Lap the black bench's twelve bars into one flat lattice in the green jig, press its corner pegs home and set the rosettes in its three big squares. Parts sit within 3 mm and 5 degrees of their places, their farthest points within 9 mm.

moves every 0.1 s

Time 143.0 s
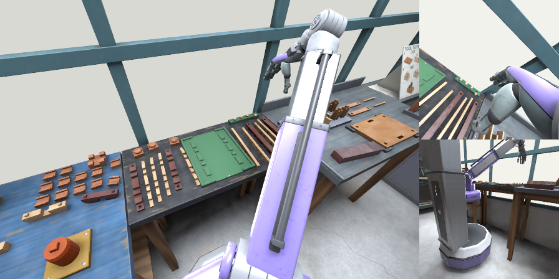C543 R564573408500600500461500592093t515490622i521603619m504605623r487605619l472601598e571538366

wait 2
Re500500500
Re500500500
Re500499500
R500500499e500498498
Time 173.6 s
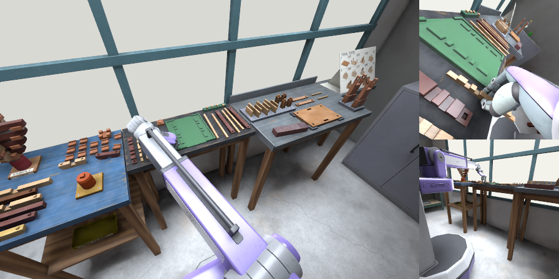C543 R450661408501600500592499540011t515534622i524561623m506558623r491531578l482533570e442613374

Rt501509497i499495499m500499499r500500498l501499499
Rt501514495i499493498m500497498r500499496l501499496
Rm499495498l502499496
Rm499494497r500499496l502500496
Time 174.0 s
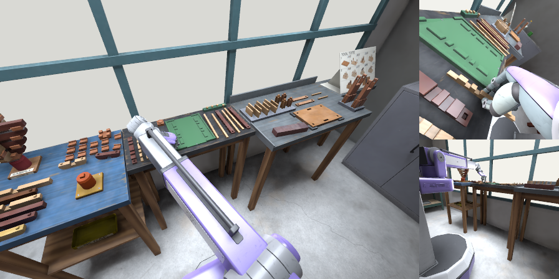C543 R450661408501600500592499540007t515537621i523559622m507559623r491531576l482532568e442613374

Rt501510497r500499496l502500496
Ri499494499r500499496l501499496
Rm500495498r500499496l501499496
Rr500499496l500499496
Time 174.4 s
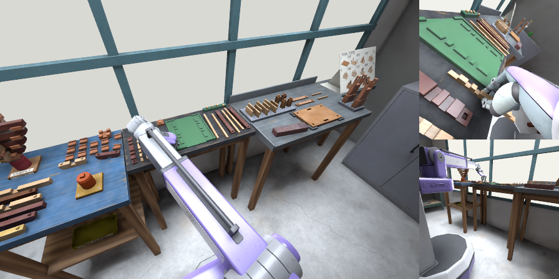C543 R450661408501600500592499540007t515537622i524559622m506559622r492530572l484531562e442613374

hold
R501492500t502511496r500499496l500500497
R501480500r500499496
R502474505501495500500
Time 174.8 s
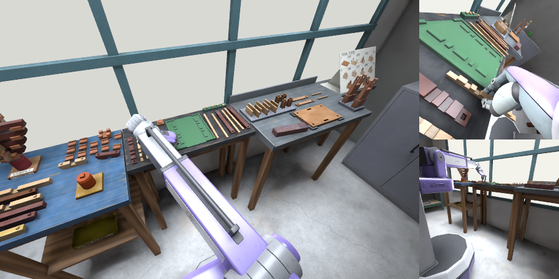C543 R455657409501600500591499541007t515536622i523558622m506559622r492528568l483530558e447608375

R505475515502487501500r500500497
R508483524502479501500
R510491530503474500500
R511498532504472500500
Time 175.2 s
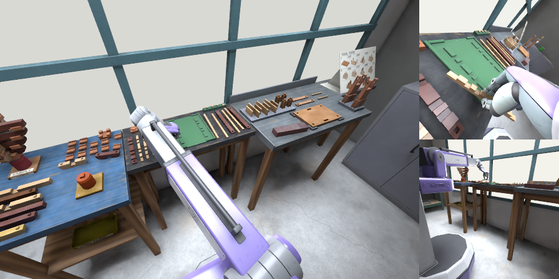C543 R453651417500600503578498562007t515536622i523558622m506559622r492528566l483531557e449604375

R511500532505472500500
R511500532505472500500
R511499532505472500500
R510499532505471499500
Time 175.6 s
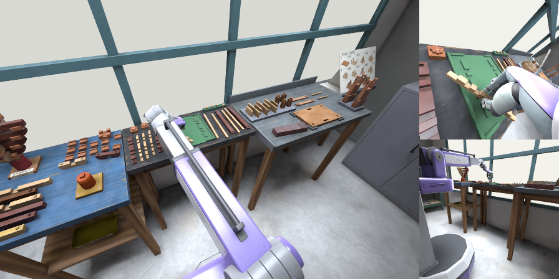C543 R456651430498600508549494587007t515536622i523558622m506559622r492528566l483531557e460606379

R511499532506471499500
R511500532506472499500
R511500532505472499500
R510500532505472498500
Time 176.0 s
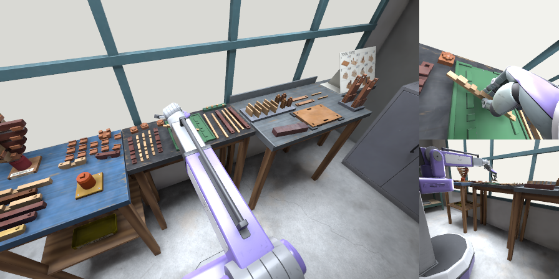C543 R460651444496599513511487599007t515536622i523558622m506559622r492528566l483531557e474607386

R510499533506472497500
R510500531506474497500
R510501529506475498500
R509504524505479498500
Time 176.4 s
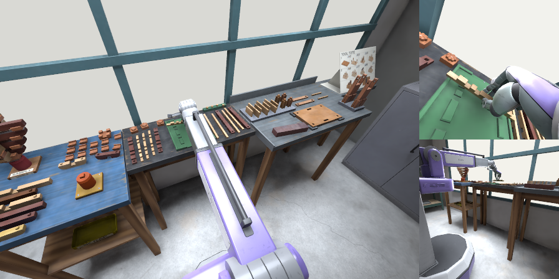C543 R468649456495598518476481595007t515536622i523558622m506559622r492528566l483531557e490607399

R507507517503485498500
R504507510502492499500
R502504504
hold
